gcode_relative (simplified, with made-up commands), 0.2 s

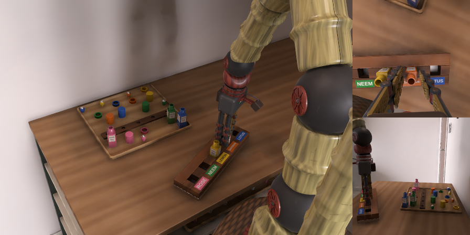R 366 -291 74, 1 0 -100, 8 -100 0, 38. Base. Camera -36 504 878, 47 -61 -65, -77 -63 4

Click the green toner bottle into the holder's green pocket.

G91 G1 X6.0 Y1.2 Z33.5 A0.2 B0.2 C-2.5 S42.2
